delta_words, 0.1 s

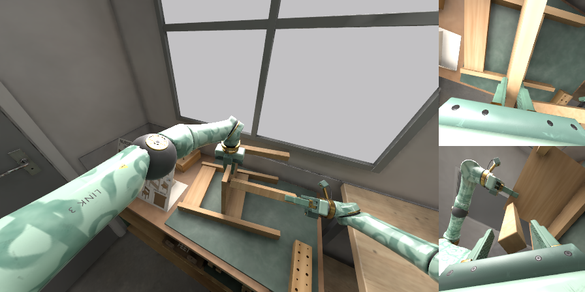R 249 485 331, -96 -4 29, 16 75 64, 78. L 42 465 451, 0 100 2, 96 0 -29, 20. Base. Head 3 36. Camera 736, 0 59 81, 100 0 0

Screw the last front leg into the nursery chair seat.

R right 0 tipaway 17 cw 1 tipright 5 close 40 L down 1 tipaway 0 close 20 B500500500
